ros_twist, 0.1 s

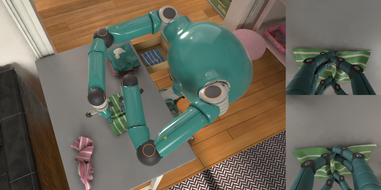R 509 50 720, -11 -4 -99, 16 -99 3, 0, tips 0 -4 141, 12 6 144, -12 8 144. L 418 37 722, 12 -1 -99, -15 99 -2, 0, tips 0 5 145, 12 -5 145, -12 -4 147. Base. Camera 522 530 1740, -18 -46 -87, -94 34 2

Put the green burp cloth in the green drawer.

right_twist: {linear: {x: 0.004, y: 0.003, z: 0.121}, angular: {x: 0.00, y: 0.00, z: 0.00}}
right_gripper: {position: 0.000}
right_thumb: {thumb_x: 0.000, thumb_y: 0.000, thumb_z: 0.000}
right_index: {index_x: 0.000, index_y: 0.000, index_z: 0.000}
right_middle: {middle_x: 0.000, middle_y: 0.000, middle_z: 0.000}
left_twist: {linear: {x: 0.001, y: 0.000, z: 0.119}, angular: {x: 0.00, y: 0.00, z: 0.00}}
left_gripper: {position: 0.000}
left_thumb: {thumb_x: 0.000, thumb_y: 0.000, thumb_z: 0.000}
left_index: {index_x: 0.000, index_y: 0.000, index_z: 0.000}
left_middle: {middle_x: 0.000, middle_y: 0.000, middle_z: 0.000}
cmd_vel: {linear: {x: 0.000, y: 0.000}, angular: {z: 0.00}}
